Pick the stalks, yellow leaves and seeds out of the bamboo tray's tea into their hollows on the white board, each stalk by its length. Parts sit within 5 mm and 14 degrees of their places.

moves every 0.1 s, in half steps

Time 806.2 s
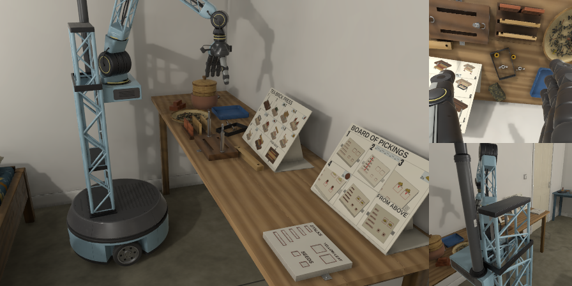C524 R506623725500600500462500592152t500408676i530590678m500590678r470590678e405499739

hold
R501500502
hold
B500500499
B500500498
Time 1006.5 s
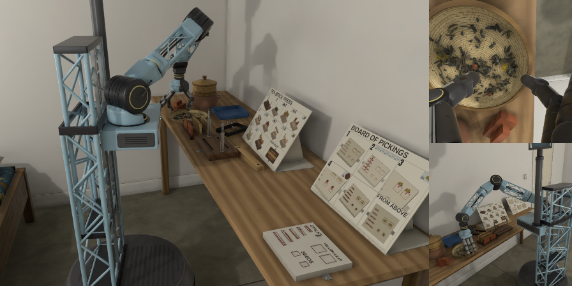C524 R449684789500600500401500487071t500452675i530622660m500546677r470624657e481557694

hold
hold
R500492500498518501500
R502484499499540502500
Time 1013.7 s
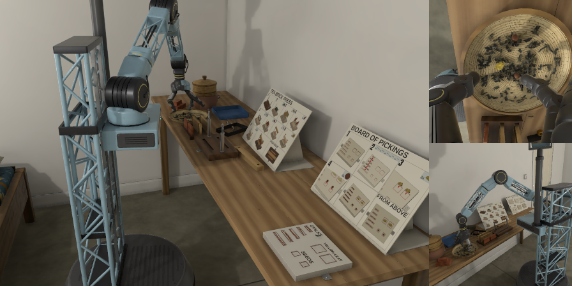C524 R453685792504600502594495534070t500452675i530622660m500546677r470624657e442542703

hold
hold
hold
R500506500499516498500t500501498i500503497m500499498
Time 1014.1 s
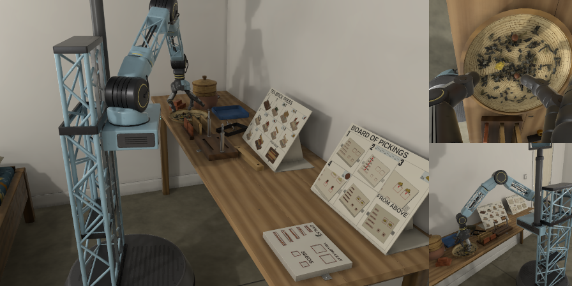C524 R453685792504600502594495534070t500452675i530622660m500546677r470624657e442542703

R500510500499534498500t500504493m500495493
R499514502501542496500t500508488m500492488
R501512502501542496500t500510485m500491486e478510512
R498512501499542496500t500510489m500491490e480510512
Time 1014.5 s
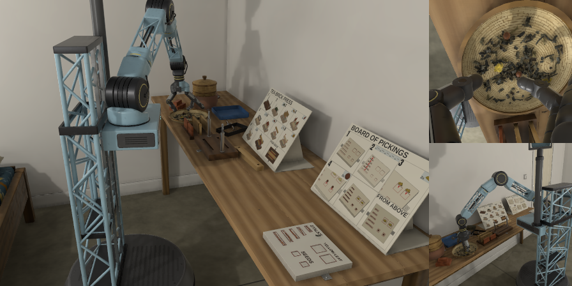C524 R453687793507600500599493508053t500460665i530621660m500536665r470624657e438544705

R500512500499542498500m500491495e477512513
R498512501499542498500t500504497m500490498e472512512
R498510501499540496500t500503499m500494499e472512512
R501510502499540496500t500503501m500495500
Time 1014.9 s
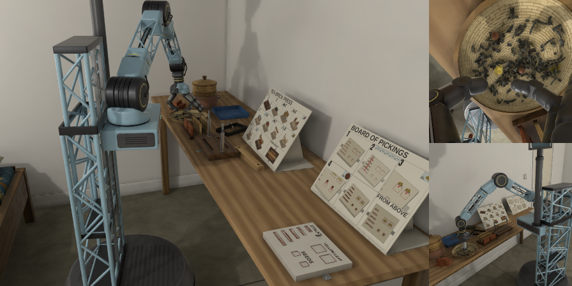C524 R453690793508600497597492478034t500469656i530621660m500526660r470624657e433547707

R501512502499540496500t500505502m500497500
R500516500499534496500t500502501m500499500
R500518500499526498500t500503499i500501499m500497498r500497503
R498520501499520498500t500502500i500504497m500499500r500500499
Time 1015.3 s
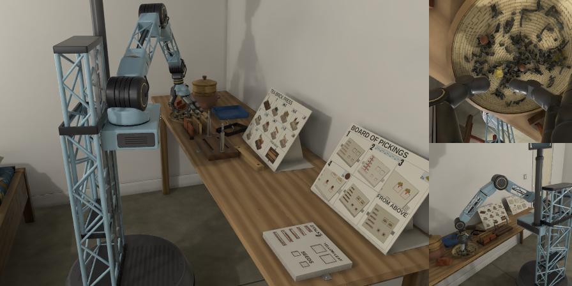C524 R452693793509599495588490455028t500472658i530621661m500523660r470624658e429550710

R502522499499516498500t500499500m500499500r500501499
R500522500t500501499i500501499m500497499r500498502
R500518500t500502500i500502498m500500501r500501499
R500512500t500502500i500499500m500498500r500499501
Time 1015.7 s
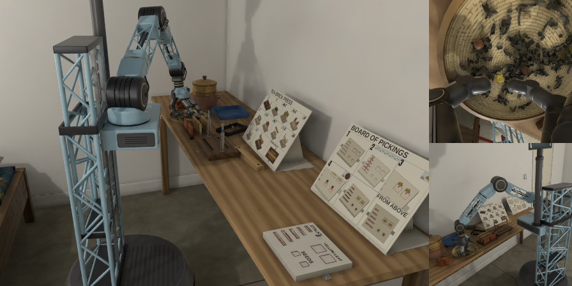C524 R453697793509599494585489448025t500473657i530623658m500521659r470623658e428553712

R499510498t500502501i500502498m500502501r500502498
R500510500r500504496
R500508500i500502499
hold
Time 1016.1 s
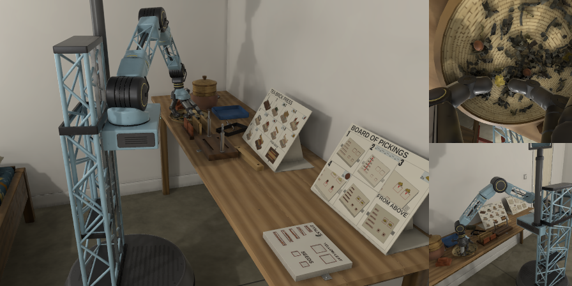C524 R453699793509599494585489449024t500475657i530625656m500522660r470622659e428554713

Rr500503497
R501504498r500503497
hold
hold
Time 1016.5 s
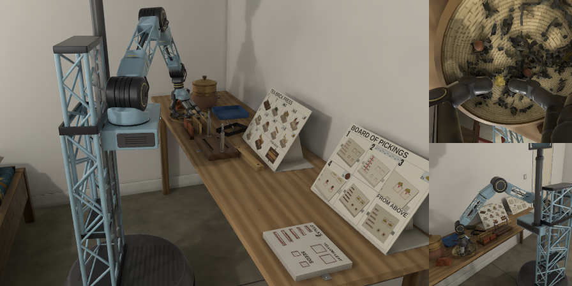C524 R453699793509599494585489448024t500476657i530625657m500523660r470621660e428554713

Rr500503497
Rt500499502
hold
Rr500503497
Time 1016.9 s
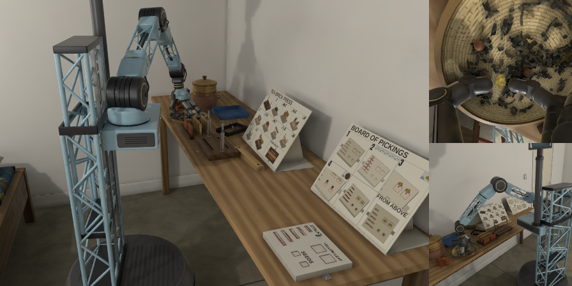C524 R453699793509599494585489448024t500476657i530625657m500523660r470620661e428554712

Rt500498502
Rr500503497
Rr500503497
Rr500503497
